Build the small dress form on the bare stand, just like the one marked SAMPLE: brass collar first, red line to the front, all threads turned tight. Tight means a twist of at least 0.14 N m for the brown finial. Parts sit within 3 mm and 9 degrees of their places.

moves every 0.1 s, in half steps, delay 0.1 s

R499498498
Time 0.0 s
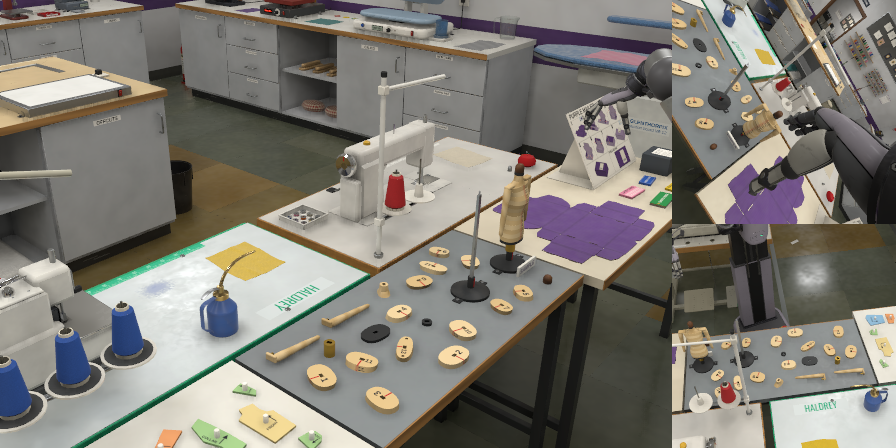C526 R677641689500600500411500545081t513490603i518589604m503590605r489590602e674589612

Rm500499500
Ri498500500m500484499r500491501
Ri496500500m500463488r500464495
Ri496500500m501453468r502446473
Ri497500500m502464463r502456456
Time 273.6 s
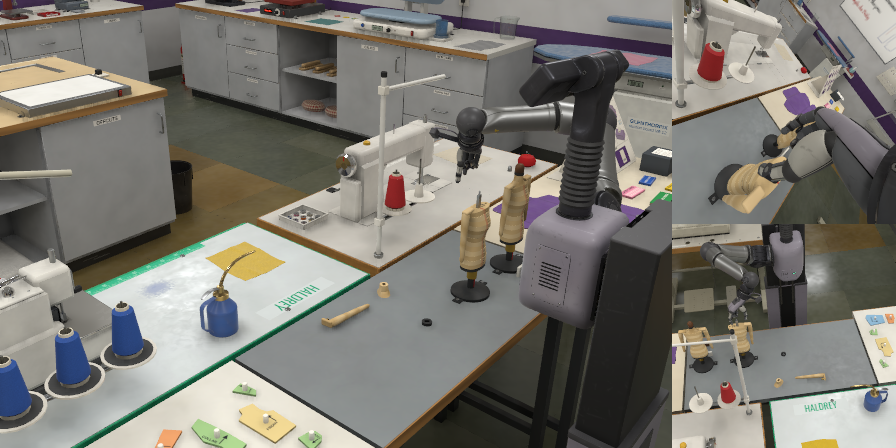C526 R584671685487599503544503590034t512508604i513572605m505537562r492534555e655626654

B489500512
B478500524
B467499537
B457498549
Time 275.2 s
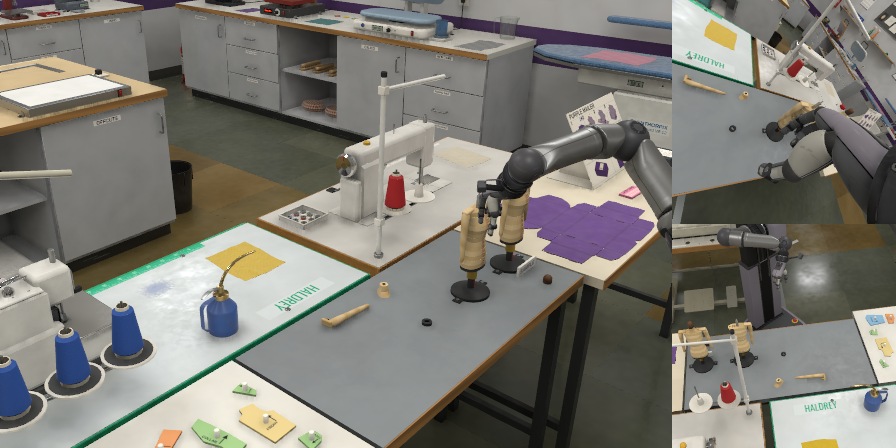C526 R586671607487599495485503599034t512508604i513572605m505537562r492534555e661626622

B495499508
B501494510
B504486522
B506477536
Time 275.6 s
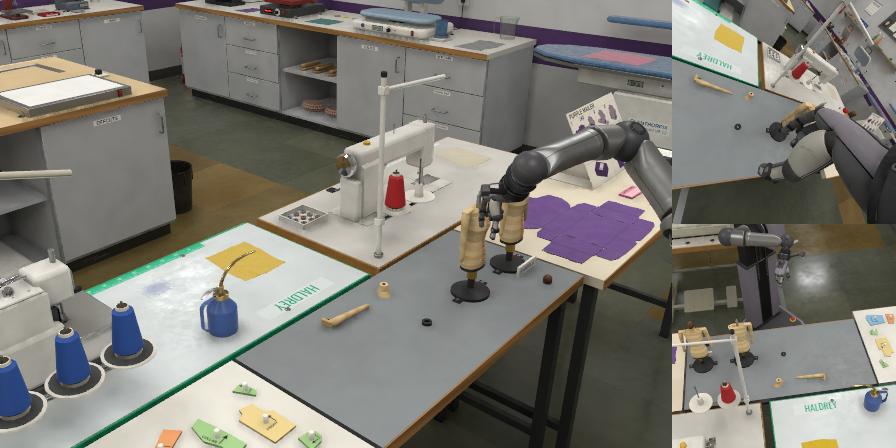C526 R584671603488599495481503598034t512508604i513572605m505537562r492534555e661626621

B509470548
B510464558
B512459567
B513456573
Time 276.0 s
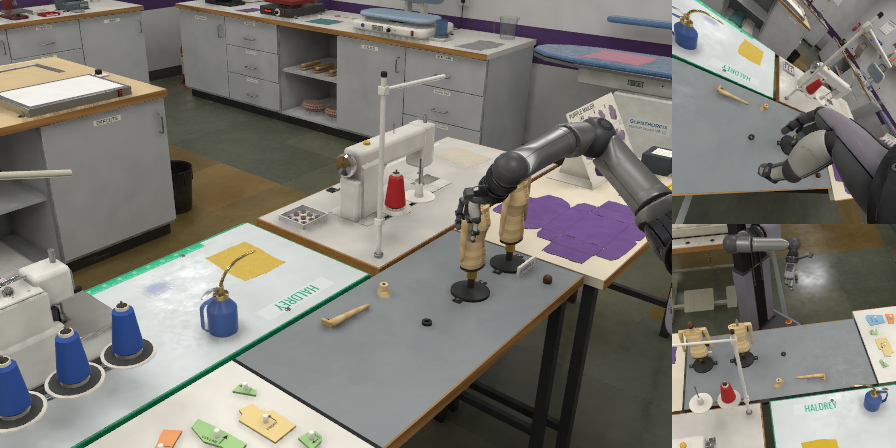C526 R571671600489599493467503594034t512508604i513572605m505537562r492534555e646626627

B514454576
B514454576
B514454574
B513457570
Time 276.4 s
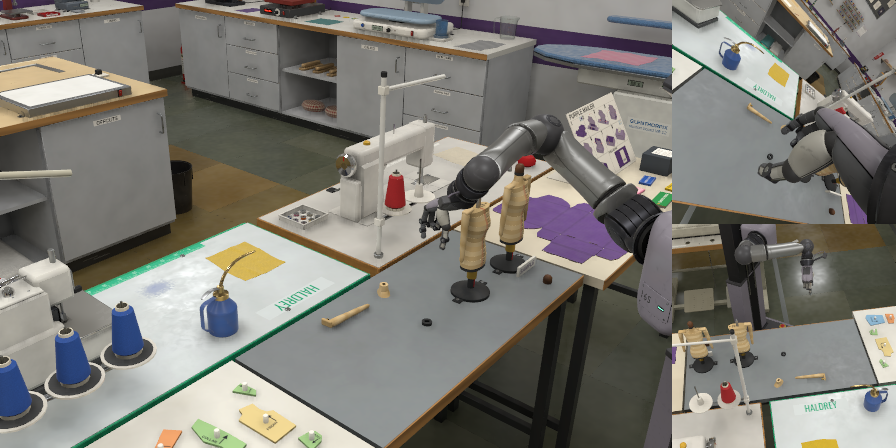C526 R549671588491599490444503583034t512508604i513572605m505537562r492534555e612626634

B512462563
B510468553
B507474542
B505482530
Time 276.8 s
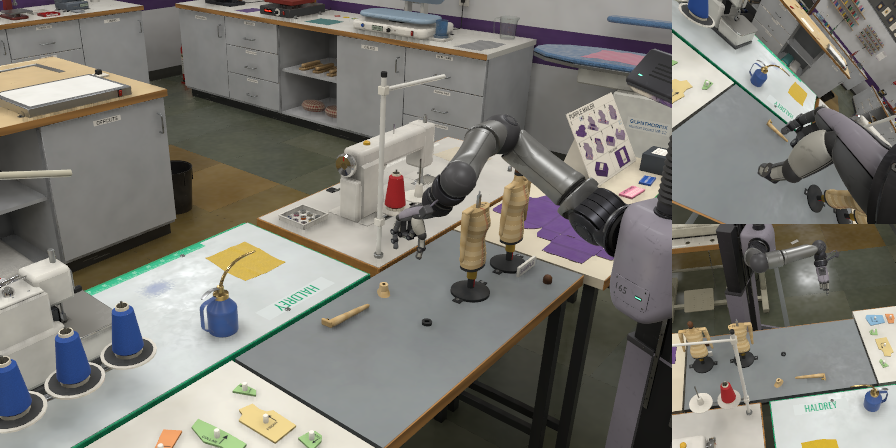C526 R538671579493599489432503574034t512508604i513572605m505537562r492534555e595626633

B503490516
hold
hold
hold
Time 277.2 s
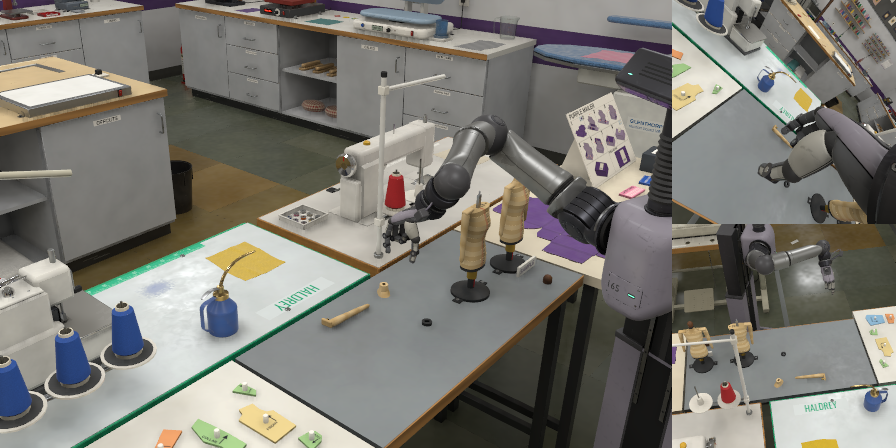C526 R535671576493599489429503571034t512508604i513572605m505537562r492534555e588626632

hold
hold
hold
hold
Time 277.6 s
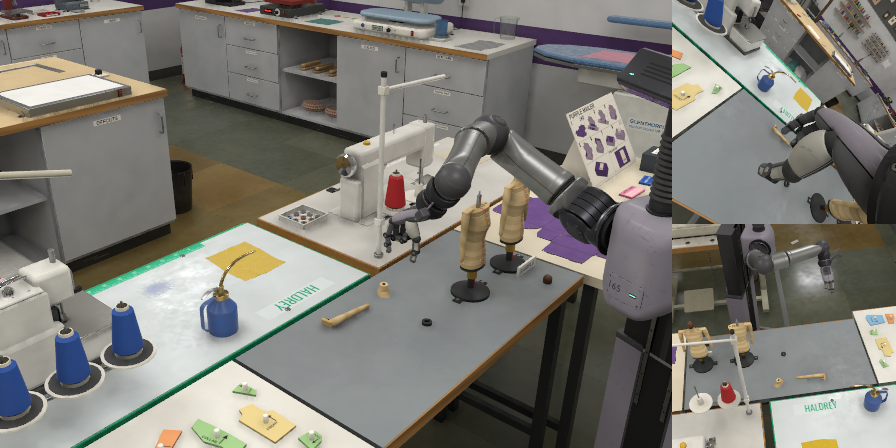C526 R535671576493599489429503571034t512508604i513572605m505537562r492534555e588626633

hold
R492516512502500499500
R478534527503500497500
R462560546505500496500
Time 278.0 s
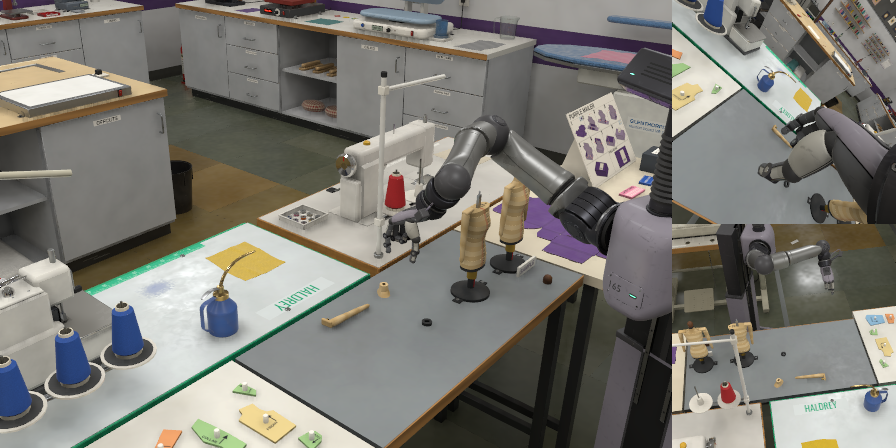C526 R534673577494599489429503571034t512508604i513572605m505537562r492534555e588627633

R450576559506500493500
R442588569508498493500
R440594574510498492500
R439598576511498494500
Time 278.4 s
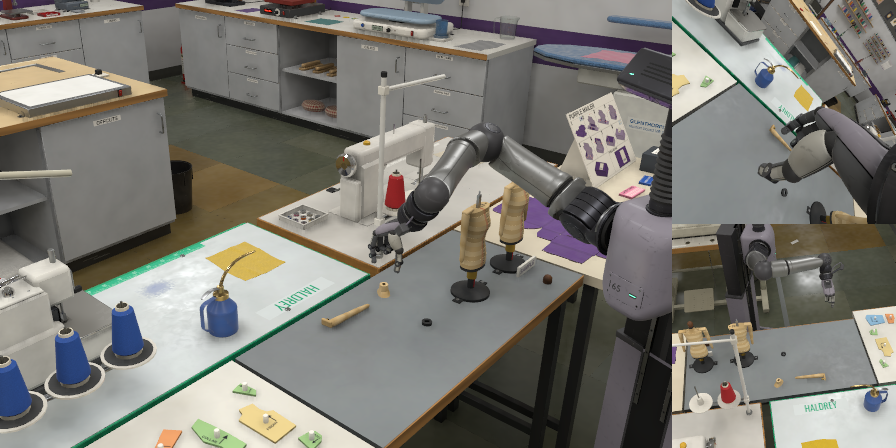C526 R527684586497600492429504571034t512508604i513572605m505537562r492534555e587631636

R440600578511500494500
R440600580511500494500
R440600580509498496500
R443598581507498497500
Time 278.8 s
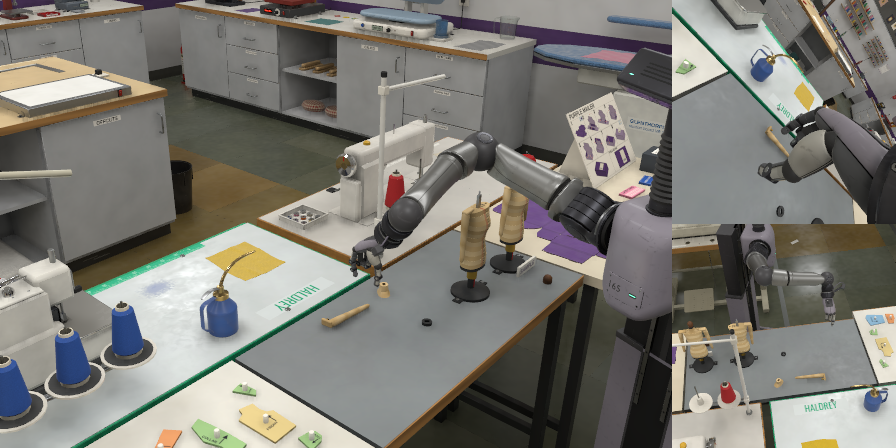C526 R517700599501600498429503570034t512508604i513572605m505537562r492534555e585638637

R445598582507498497500
R446598584506498498500
R448598584504496500500
R449598587
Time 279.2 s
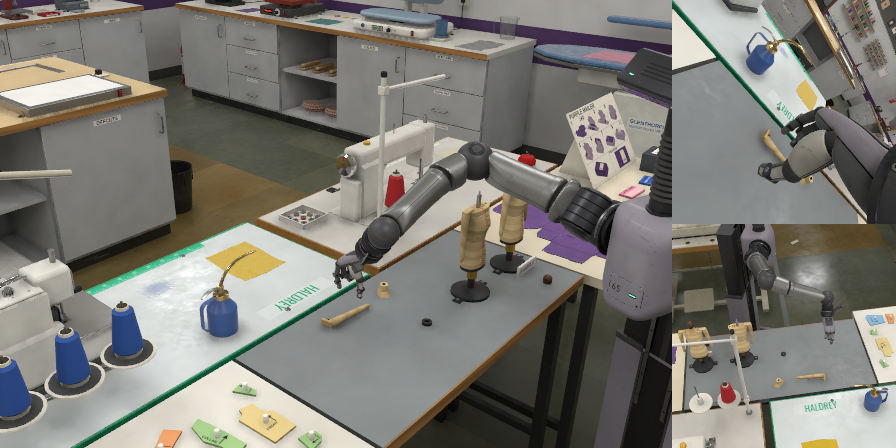C526 R507718614504600501428502570034t512508604i513572605m505537562r492534555e582645636

R452598588501494504500
R455594592500494504500
R461590589498494505500
R467580578498494505500
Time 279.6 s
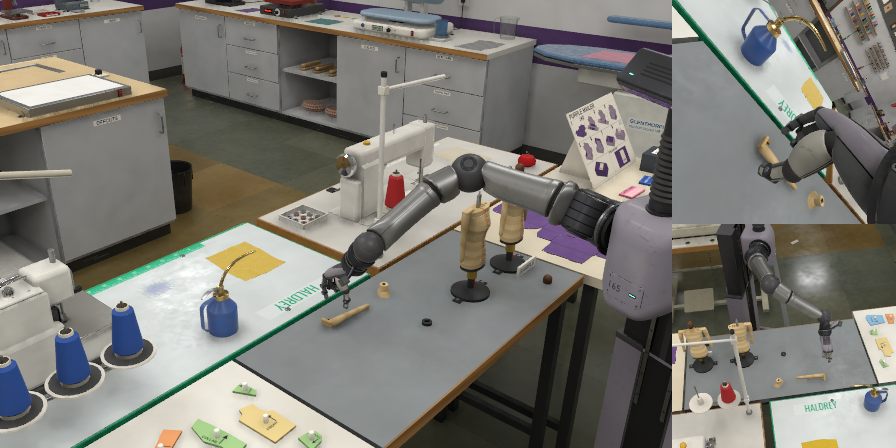C526 R500733628503600502426501567034t512508604i513572605m505537562r492534555e579652634

R475570563498494505500
R483554541498496505500
R491540522
R495526510
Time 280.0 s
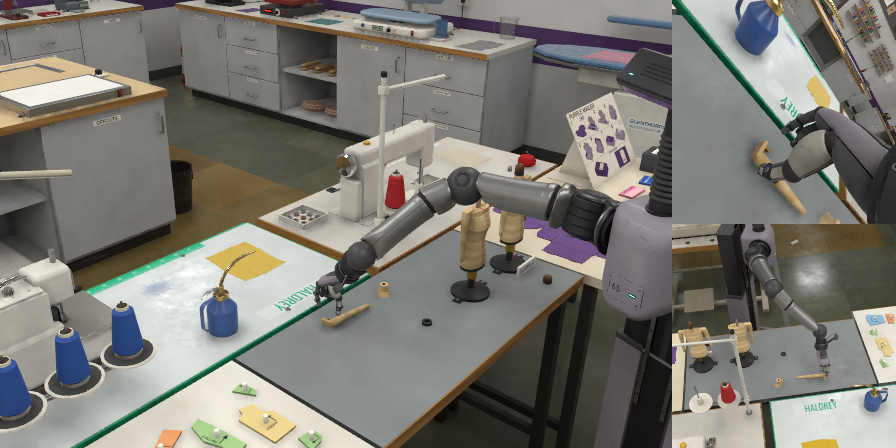C526 R497743636501600500425501566034t512508604i513572605m505537562r492534555e577657632

R500516504
hold
hold
hold
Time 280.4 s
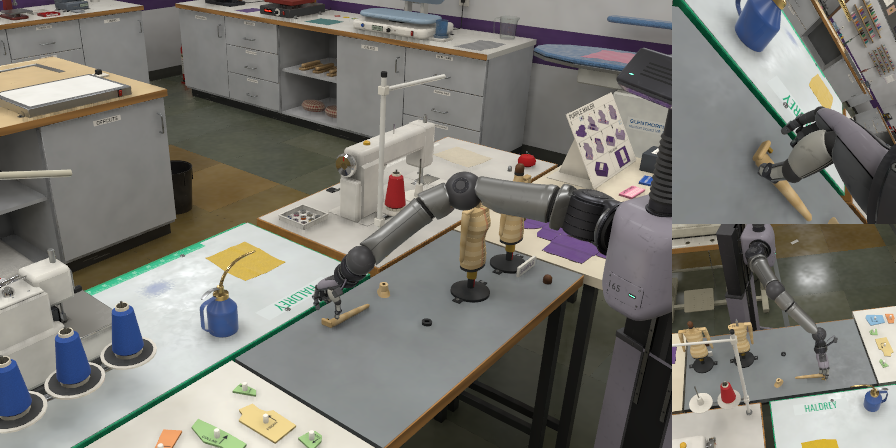C526 R496746637500600500424500565034t512508604i513572605m505537562r492534555e577659630

hold
R502516499t500503500i500497500
R503534501500498500500t500505500i500495500m500500498r500500499
R503544501t500502500i500498500m500500501r499500500
R502542499t500504500i500496500m500500499r500500499
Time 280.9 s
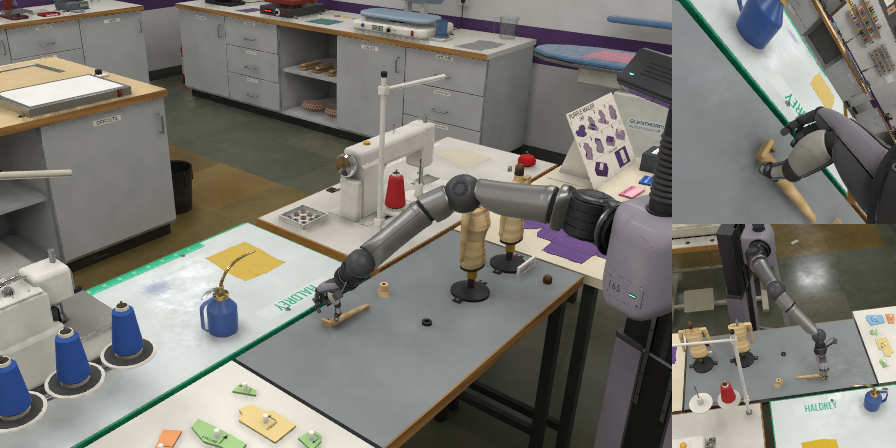C526 R496749637500600500424500565029t512510604i513568605m505537561r492534555e576661629

R502528499t500504500i500495500m500500501r500500501
R502516499t500504500
Rt500504500i500495500
Rt500504500i500495500
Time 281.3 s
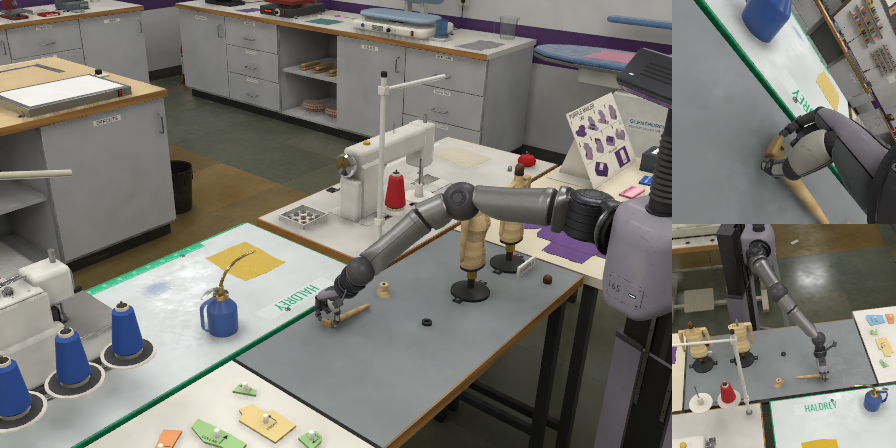C526 R496754637500600500424500565023t513514604i513564605m505537562r492534556e575664627

Rt500504500i500495500
Rt500502500i500498500r500500499
Rt500503499i500497499m500500498r500500498
Rt500505499i500495499m500500497r500500497
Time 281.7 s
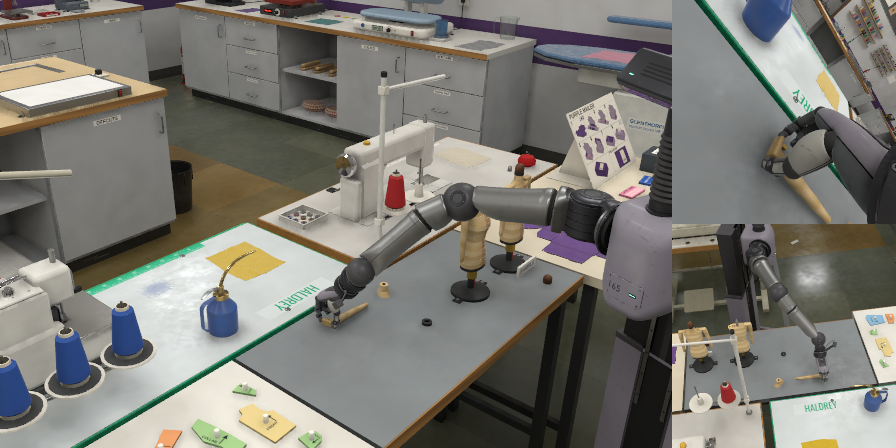C526 R496754637500600500424500565021t513515605i512562606m505537562r492534555e575665627

hold
Ri501496500m500500498r500500498
Rr500501498
Rm500500499
hold
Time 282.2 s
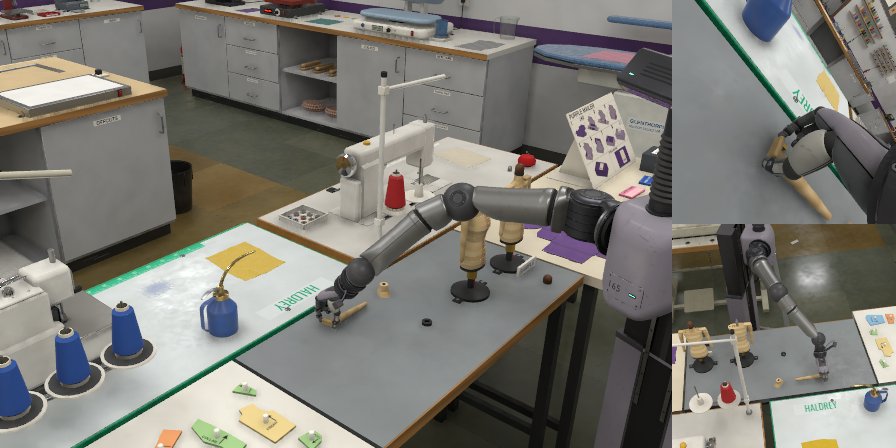C526 R496754637500600500424500565020t513516604i513561605m505537559r492534552e575665627

hold
R504478499
R504454500
R508428505
R512412510
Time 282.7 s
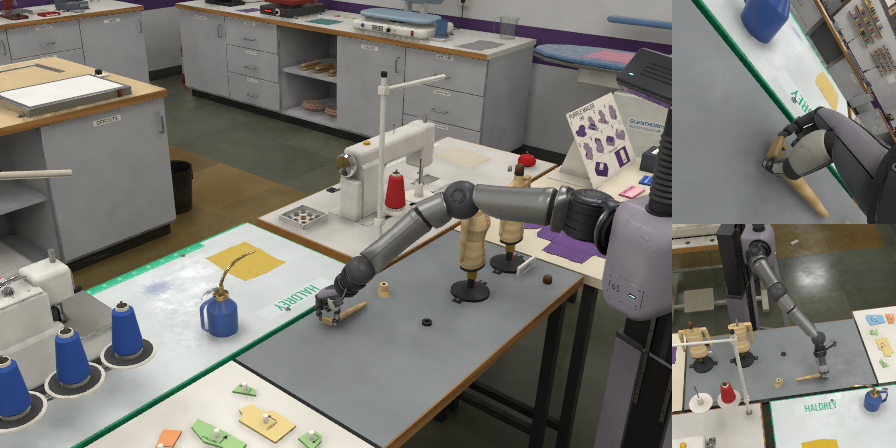C526 R496750637500600500424500565020t513516604i513561606m505537558r492535551e576661630

R517406517
R523406521
R527406526e550476571
R531408531e560490576
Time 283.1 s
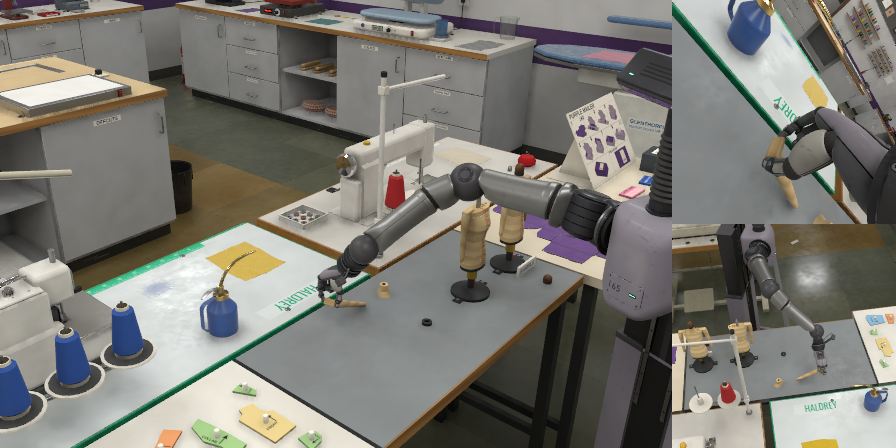C526 R499736640500600500424500565020t513516604i513561606m505537558r492535551e583654640

R534410534
R535414536
R535418536
R534424534
